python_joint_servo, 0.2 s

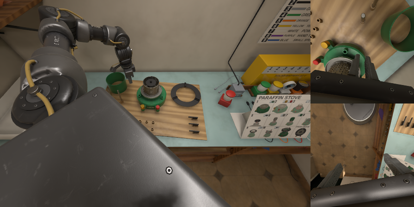R joints 133 43 -113 139 -72 26 -148, 375 -274 444, 0 0 -100, 48 88 0, 110. L joints 95 73 -121 92 -63 1 82, 416 579 189, 1 0 -100, 44 90 0, 15. Torso joints 896. Base. Head 43 56. Camera 102 49 780, 41 39 -83, 69 -73 0
right.servo_j([2.322, 0.756, -1.977, 2.421, -1.259, 0.448, -2.586])
right.gripper.move(0.110)
left.servo_j([1.656, 1.275, -2.111, 1.603, -1.105, 0.009, 1.436])
left.gripper.move(0.015)
torso.move(0.896)
base.move(0.000, 0.000, 0.000)
head.move(0.759, 0.970)

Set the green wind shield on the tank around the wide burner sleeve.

right.servo_j([2.321, 0.755, -1.977, 2.419, -1.259, 0.448, -2.587])
left.servo_j([1.601, 1.317, -2.107, 1.458, -1.067, 0.056, 1.414])
left.gripper.move(0.018)
